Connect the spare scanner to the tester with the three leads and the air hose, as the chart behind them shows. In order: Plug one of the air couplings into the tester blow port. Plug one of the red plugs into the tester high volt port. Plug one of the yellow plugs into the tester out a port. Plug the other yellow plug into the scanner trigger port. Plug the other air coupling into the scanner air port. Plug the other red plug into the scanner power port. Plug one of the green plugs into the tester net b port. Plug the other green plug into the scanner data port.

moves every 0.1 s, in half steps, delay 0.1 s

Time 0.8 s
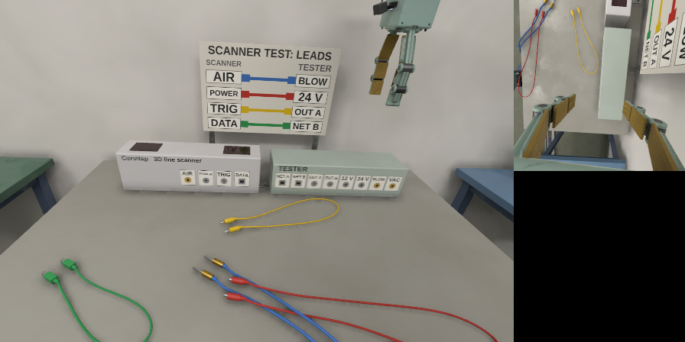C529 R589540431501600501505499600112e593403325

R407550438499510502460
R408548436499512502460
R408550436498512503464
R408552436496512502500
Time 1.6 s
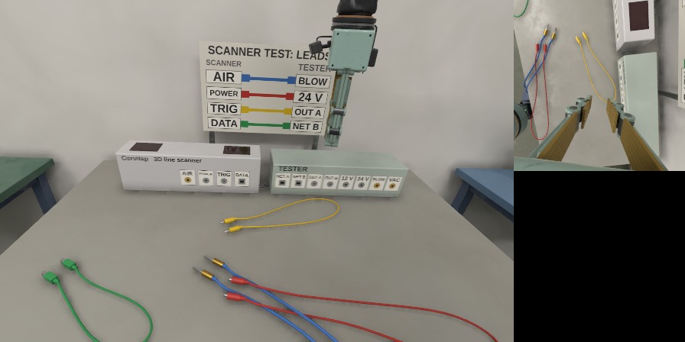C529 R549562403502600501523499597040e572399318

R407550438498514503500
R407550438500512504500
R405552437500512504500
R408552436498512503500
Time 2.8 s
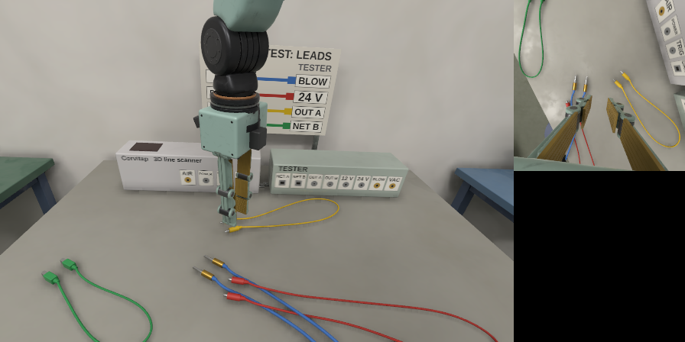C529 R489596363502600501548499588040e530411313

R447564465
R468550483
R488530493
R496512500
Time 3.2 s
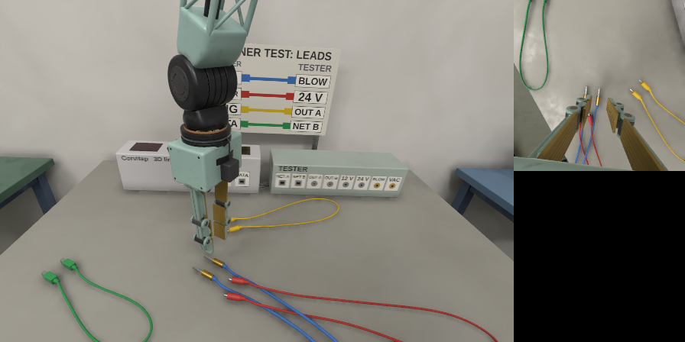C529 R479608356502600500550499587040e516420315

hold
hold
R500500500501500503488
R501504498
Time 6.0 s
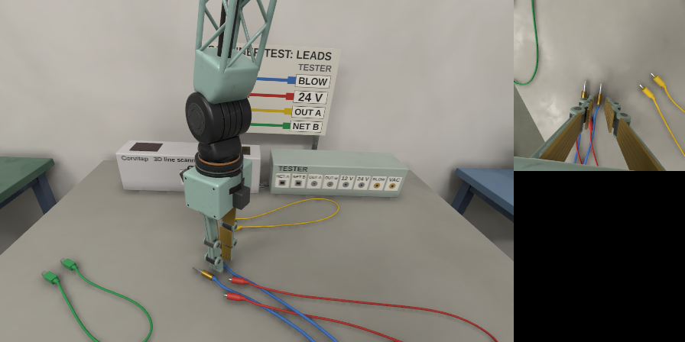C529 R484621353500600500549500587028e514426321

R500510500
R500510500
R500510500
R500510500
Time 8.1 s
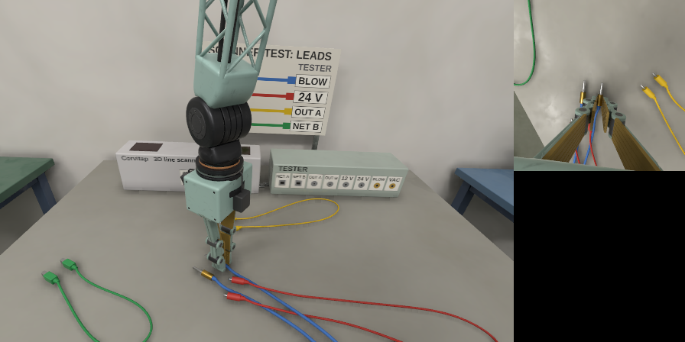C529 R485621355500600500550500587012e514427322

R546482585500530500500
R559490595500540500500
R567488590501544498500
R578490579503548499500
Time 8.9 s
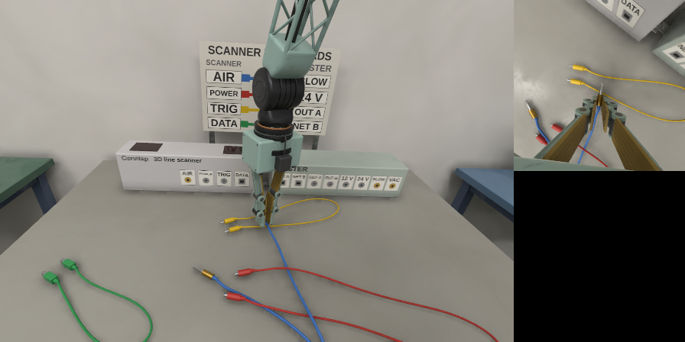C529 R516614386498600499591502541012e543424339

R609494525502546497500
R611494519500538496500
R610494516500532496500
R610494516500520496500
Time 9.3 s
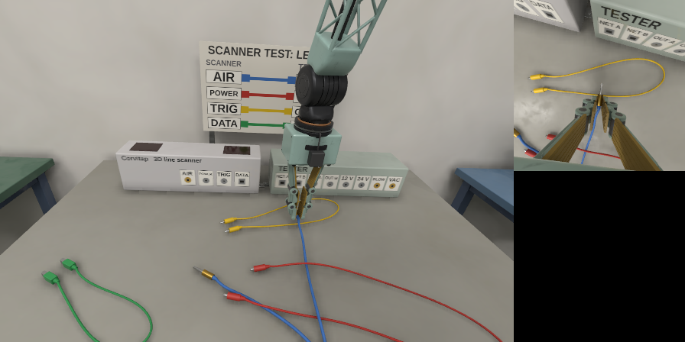C529 R536613391498600500599502512012e555422342

R612496517500508496500
R612496517500502496500
R612496517
R610496516
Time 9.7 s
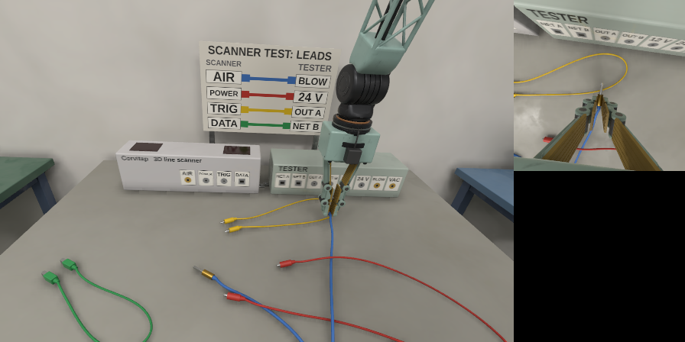C529 R560612395498600500600502502012e572421345

R610498516
R610498516
R612500517
R610500523
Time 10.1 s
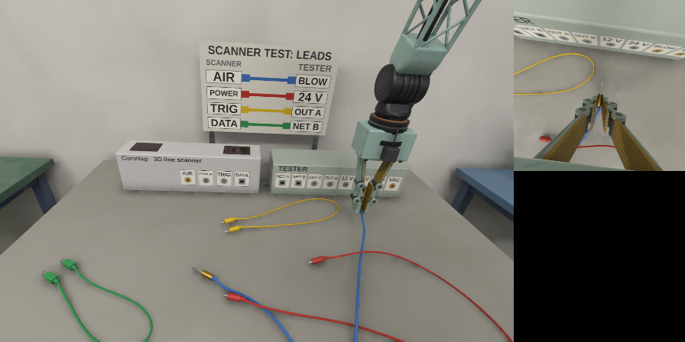C529 R584611398498600500600502502012e588421346

R605500532
R585502552
R560504574
R531506571
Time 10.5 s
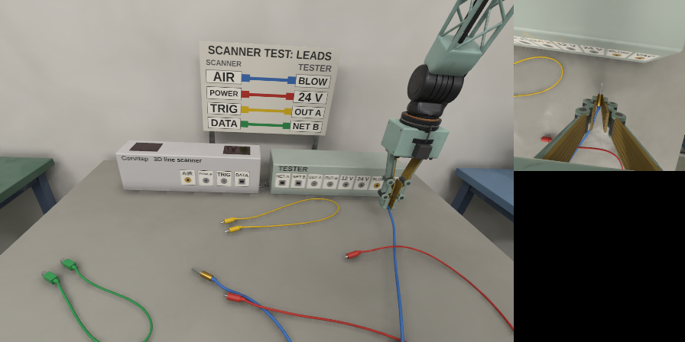C529 R605611406498600500600502502012e603423349

R510504553
R499502528
hold
hold
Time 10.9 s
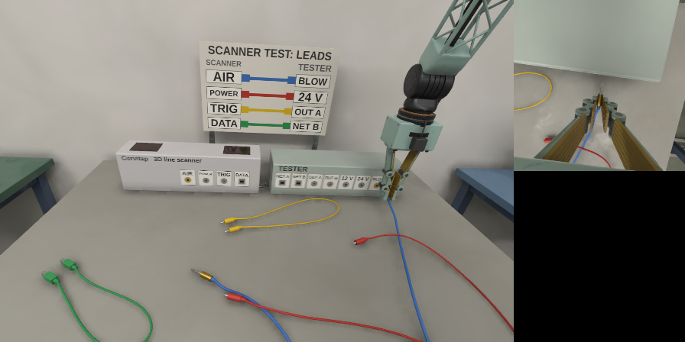C529 R610612417500600499600500503012e604428353

hold
hold
hold
hold
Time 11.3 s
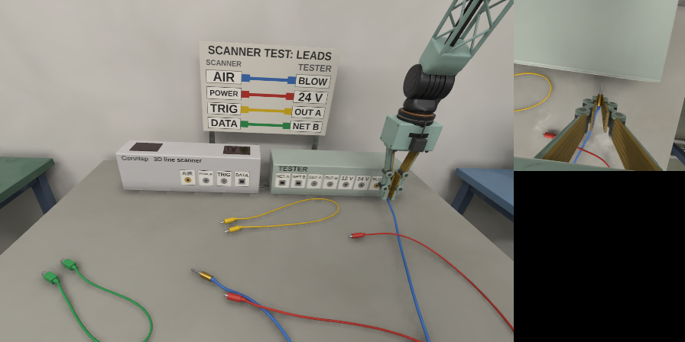C529 R609612417500600500600500503012e604428353

hold
hold
R501498503
R500498507
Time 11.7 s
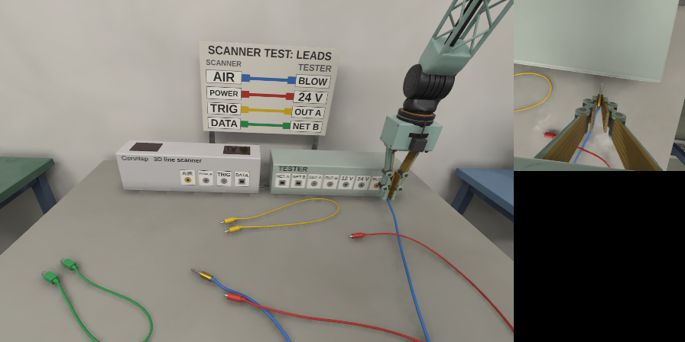C529 R609612417500600500600500503012e604428353

R498498511
R500500512
R500500512
R500500512
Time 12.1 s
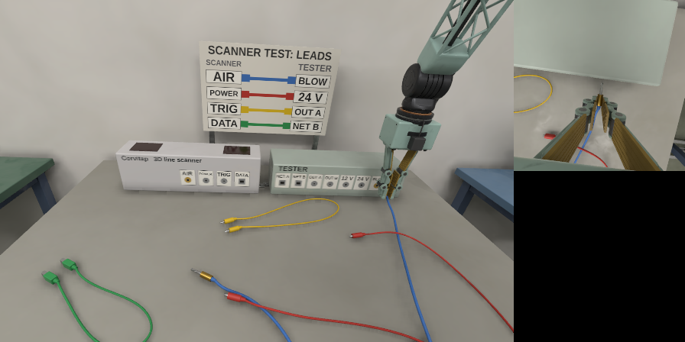C529 R609611419500600500600500503012e604429354

R498498511
R500498512
R500500512
R500502512
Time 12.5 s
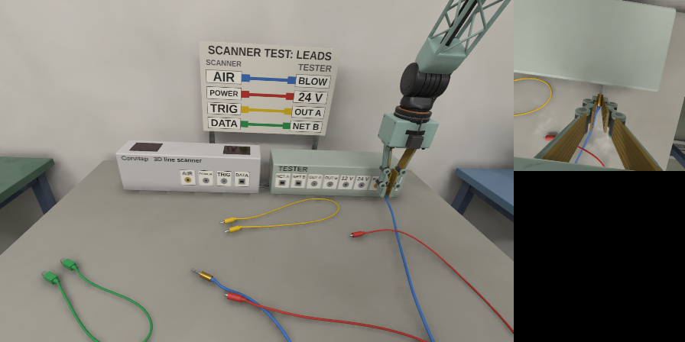C529 R609611422500600500600500503012e604430355

R500500512
R500498512
R500498512
R500498512
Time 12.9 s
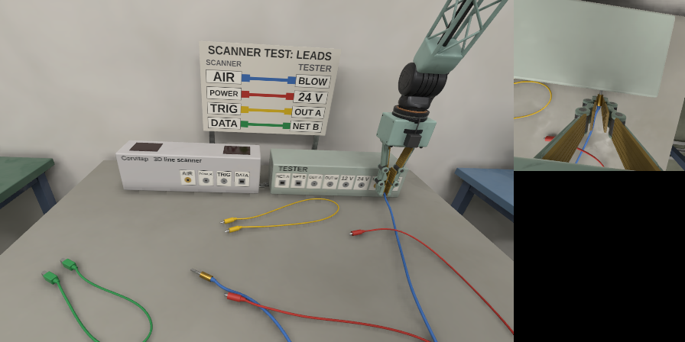C529 R609611424500600499600500503012e604431356

R499500513
R499500516
R499498516
R499498516
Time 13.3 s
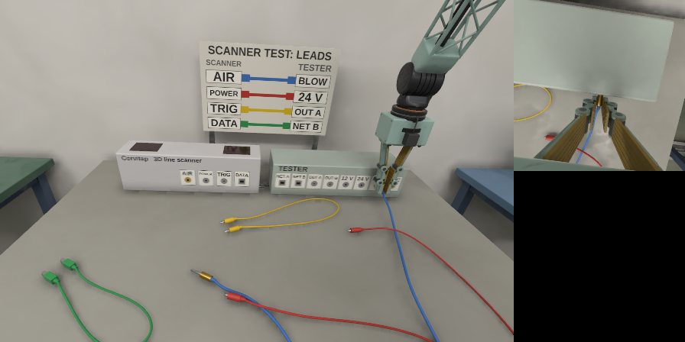C529 R609611426500600499600500503012e604432357

R498500518
R499500521
R500500523
R501498522
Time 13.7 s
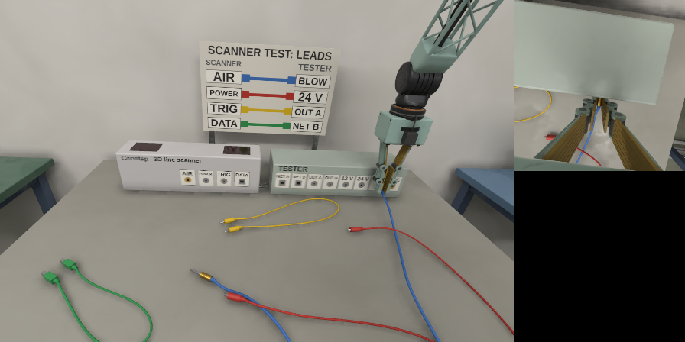C529 R609611427500600499600500502012e604433357

R500498519
R499500516
hold
R500500512
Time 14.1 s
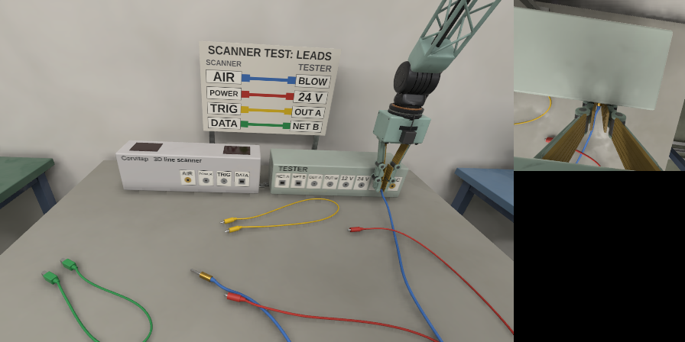C529 R609611429500600498600500503012e604434358

R500498507
R500498504
hold
R500498504
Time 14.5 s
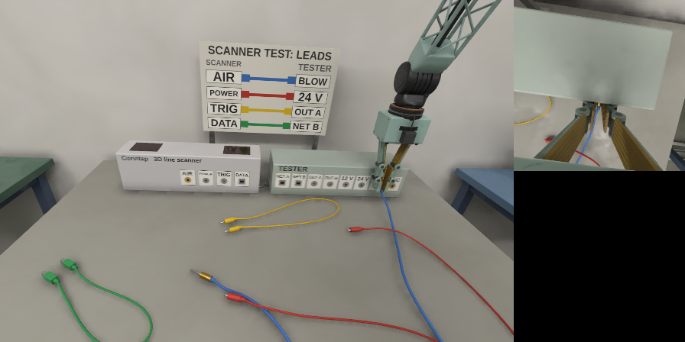C529 R609612429500600499600500503012e604434358

hold
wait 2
R500500500500500500500
hold
hold
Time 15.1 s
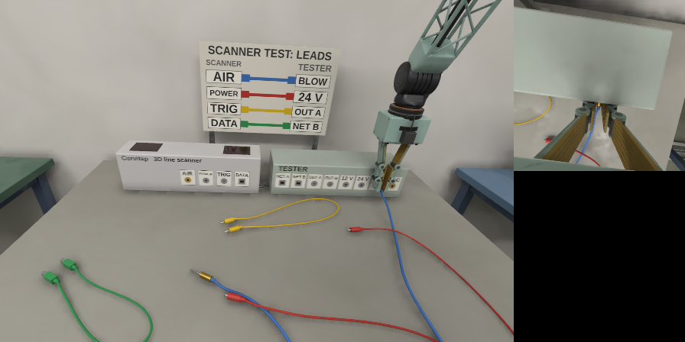C529 R609612429500600499600500503012e603433358

hold
R500500500500500500517
hold
hold
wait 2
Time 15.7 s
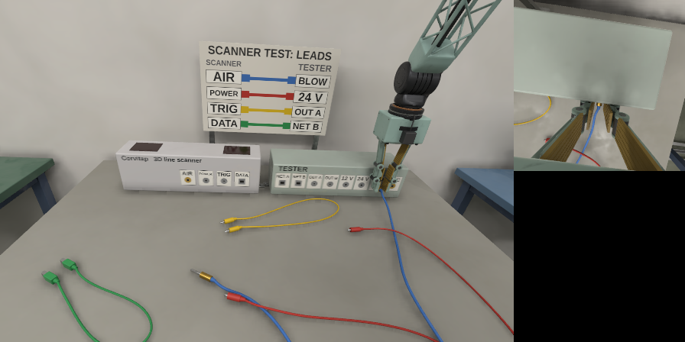C529 R609612429500600499600500503030e603433358

hold
R500492496
R501470487502500501500
R497452467502496501500
R485452437500488500500
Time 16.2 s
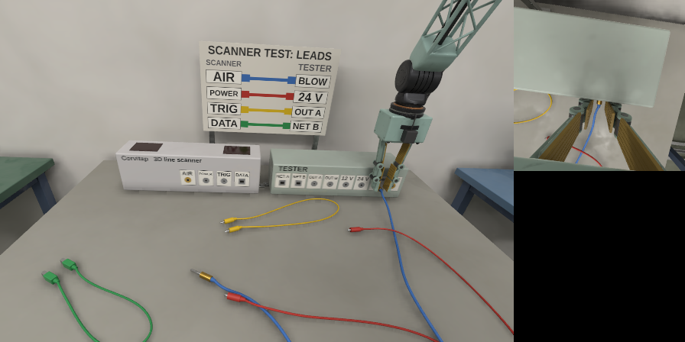C529 R609609428500600500600500503030e604431356

R469466420500474500510
R454482425498452499500
R448494443497436501500
R448502454496432500500
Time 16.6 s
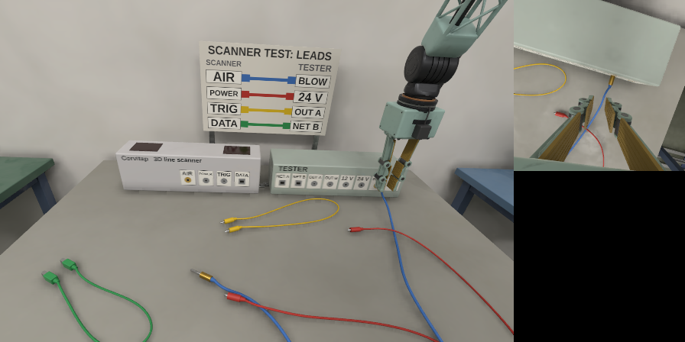C529 R602601412500600502596499529039e598418344

R453500457496432500500
R456500461497432501500
R456502464497432501500
R456500461497432501500
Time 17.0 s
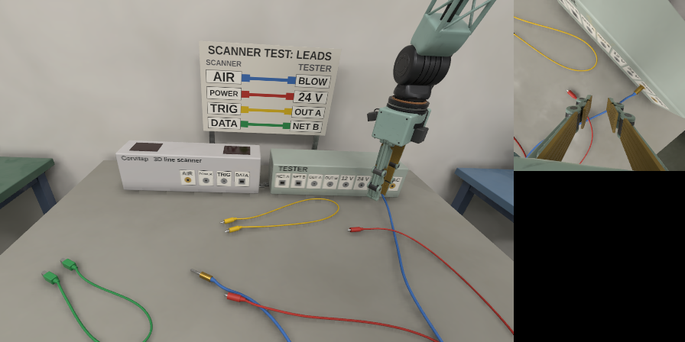C529 R593601404501600501573499568040e593416342

R455502463497432501500
R455504458497432501500
R451516458497434501500
R452536456499438502500
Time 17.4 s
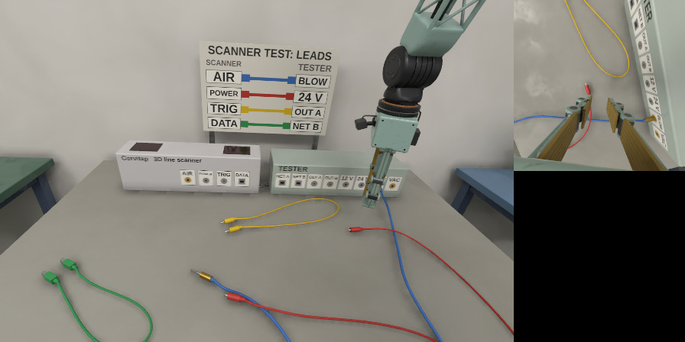C529 R583602396501600501530499596040e586413339

R458552465499452502500
R476554478499474502500
R489542491
R498520499
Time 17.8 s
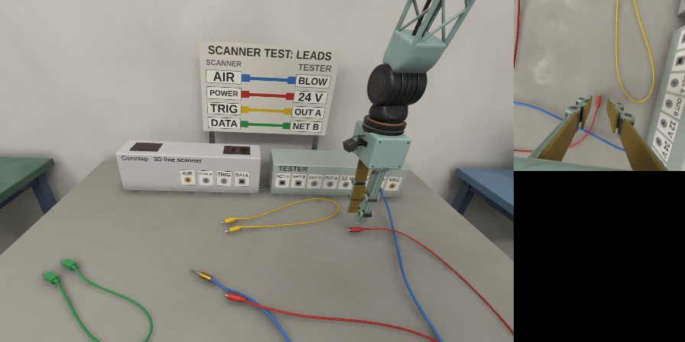C529 R574612388501600501494500600040e579419344

hold
R503498499499502502500
hold
hold
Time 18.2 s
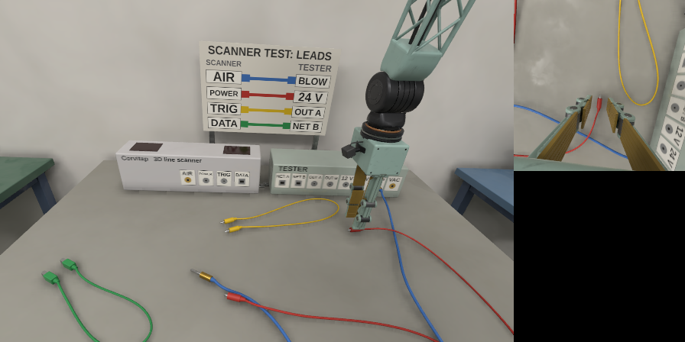C529 R574614388500600500495500600040e580419345

R512516503500498500490
R525530506
R523538505
R511534502
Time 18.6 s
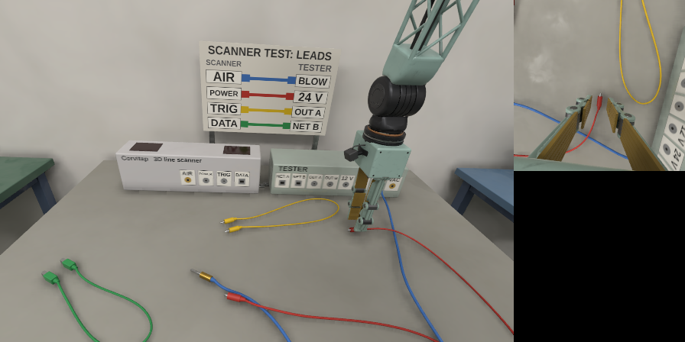C529 R577617389500600500494500600039e581422347

R504526500
R502514501
hold
hold
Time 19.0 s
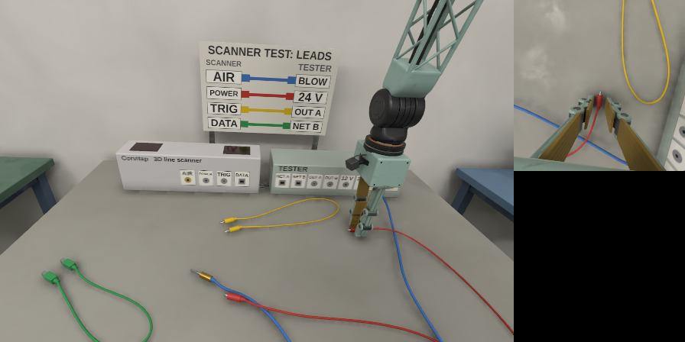C529 R579622389500600500494500600030e582426351

hold
R500500500500500500470
hold
hold
